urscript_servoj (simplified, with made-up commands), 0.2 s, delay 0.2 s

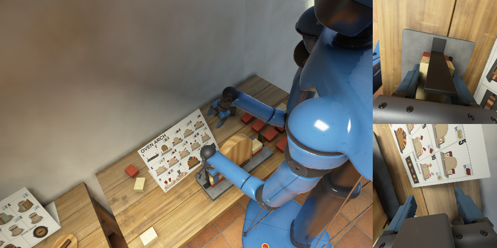R joints 0 -6 126 0 -96 -53, 466 -215 250, 42 0 -91, 72 -60 34, 78. L joints -27 5 88 0 -93 -99, 422 38 86, 0 0 -100, 81 -59 0, 55. Torso joints 823. Base. Camera 183 582 1194, 34 -58 -74, -93 -33 -16
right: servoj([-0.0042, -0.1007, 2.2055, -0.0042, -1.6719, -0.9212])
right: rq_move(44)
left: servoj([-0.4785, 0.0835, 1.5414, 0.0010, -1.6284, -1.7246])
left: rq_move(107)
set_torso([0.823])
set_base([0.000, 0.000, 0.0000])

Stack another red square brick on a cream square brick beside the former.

right: servoj([-0.0049, -0.1012, 2.2065, -0.0051, -1.6723, -0.9209])
left: servoj([-0.4802, 0.0812, 1.5414, -0.0016, -1.6233, -1.7222])
left: rq_move(44)
